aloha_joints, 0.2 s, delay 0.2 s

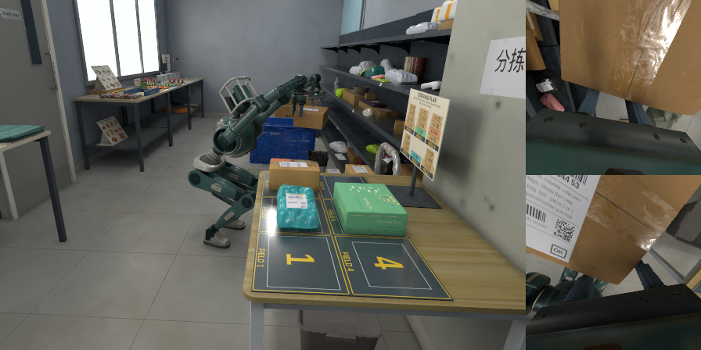R joints 139 -5 -105 43 139 -115 8, 425 15 947, -4 -3 -100, 70 -72 0, 70. L joints 138 31 -108 56 113 -112 -66, 512 286 947, 16 4 -99, -99 -2 -17, 44. Torso joints 22. Base. Camera 885 -2098 1307, -29 90 -34, 95 31 3
[2.406, 0.544, -1.882, 0.970, 1.976, -1.949, -1.146, 0.40, 2.432, -0.087, -1.841, 0.759, 2.428, -2.015, 0.136, 0.64, 0.022, 0.000, 0.000, 0.000]

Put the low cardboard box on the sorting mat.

[2.414, 0.537, -1.874, 0.982, 1.987, -1.946, -1.131, 0.40, 2.435, -0.103, -1.836, 0.747, 2.428, -2.011, 0.124, 0.59, 0.022, 0.000, -0.022, 0.000]
